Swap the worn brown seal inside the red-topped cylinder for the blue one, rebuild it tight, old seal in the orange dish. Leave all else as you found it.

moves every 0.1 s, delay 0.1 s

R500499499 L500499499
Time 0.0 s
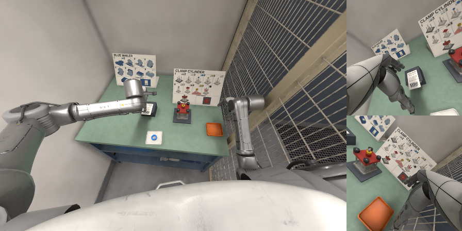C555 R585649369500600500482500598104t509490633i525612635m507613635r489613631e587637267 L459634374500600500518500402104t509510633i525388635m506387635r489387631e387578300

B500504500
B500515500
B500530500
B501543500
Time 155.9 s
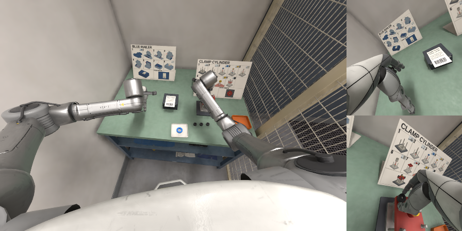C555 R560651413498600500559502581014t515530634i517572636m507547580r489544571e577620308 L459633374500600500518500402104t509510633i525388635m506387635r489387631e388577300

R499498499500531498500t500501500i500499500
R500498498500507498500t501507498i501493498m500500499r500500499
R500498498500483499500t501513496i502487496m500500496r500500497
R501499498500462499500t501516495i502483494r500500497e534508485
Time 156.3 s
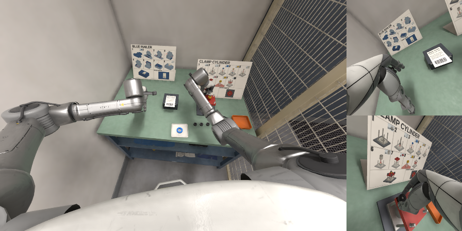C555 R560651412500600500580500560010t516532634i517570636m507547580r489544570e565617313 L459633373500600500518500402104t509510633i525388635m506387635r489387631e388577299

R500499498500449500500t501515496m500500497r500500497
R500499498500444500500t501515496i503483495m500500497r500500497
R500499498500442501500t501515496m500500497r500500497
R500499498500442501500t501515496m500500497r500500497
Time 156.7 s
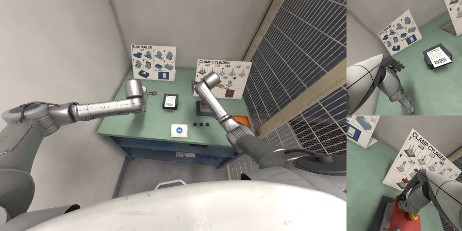C555 R560651413501600500520500598009t516533634i517569635m507548575r489544566e581621307 L459634374500600500518500402104t509510633i525388635m506387635r489387631e387578300

R500499498500442501500t500514496m500500497r500501497
R500499498499443502500t500514496i502482494m500500497r500501497
R500499498499445502500t500510497i501487496
R500499499500455502500t500504499i501496499m500500501r500499501
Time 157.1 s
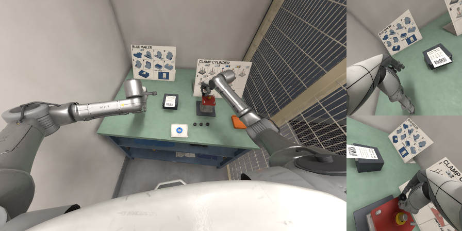C555 R560651413502600500441501580009t516534634i516570635m507548571r489545562e601610309 L459634374500600500518500402104t509510633i525388635m506387635r489387631e387578300

R500498499500467502500t500500499i501500500m500500502r500499502
R500498498499481501500t500499500i501501500
R499499498499493501500i500501500
hold
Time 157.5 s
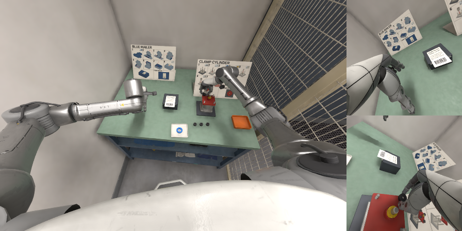C555 R560651412501600500413501550012t516532634i517572636m507548573r489544564e604600317 L459634373500600500518500402104t509510633i525388635m506387635r489387631e387578300

Rt500498500i500502500
Rt499497500i500503500
Rt499498500
R499498499t500498500i500501500m500500503r500500503
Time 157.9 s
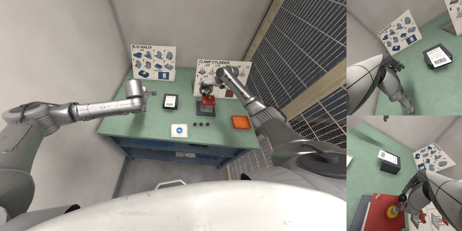C555 R560651412500600500413500550015t515529634i517574636m507548573r489544564e604600317 L459633374500600500518500402104t509510633i525388635m506387635r489387631e387578300

R498498499m500499505r500500505
Rm500499505r500500505
Rr500500504
Ri499499500m499500502
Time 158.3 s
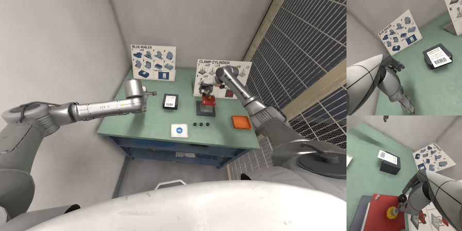C555 R559651412500600500413500550016t515528634i517575636m507547578r489544569e603600317 L459634374500600500518500402104t509510633i525388635m506387635r489387631e387578300

Rt500499501m499501502
R500498499500506500500r500500501
R500498499500517500500
R499499498500531500500
R499499498501545499500e489531478
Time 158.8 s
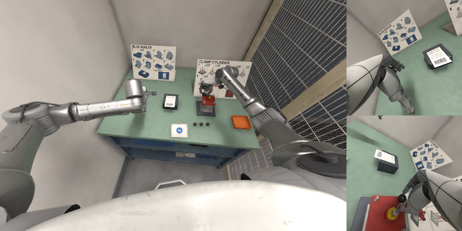C555 R560651413500600499420500559018t515527635i516575636m506547580r489544571e604602315 L459634373500600500518500402104t509510633i525388635m506387635r489387631e387578299

R498499498501554499500
R498499499501557500500
R497499500501557499500
R498499500501558498500
